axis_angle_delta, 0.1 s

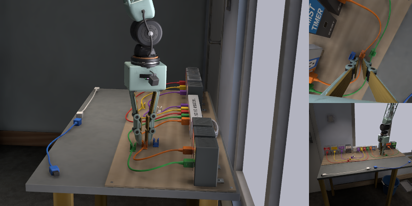R 728 219 831, 0 0 -100, -95 -30 0, 15. Base. Camera 820 -1160 1330, -4 96 -27, 100 5 3

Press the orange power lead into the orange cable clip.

position: 0.0 0.0 0.7; rotation: 0.66 0.74 0.17 0.1
base: 0.0 0.0 0.0
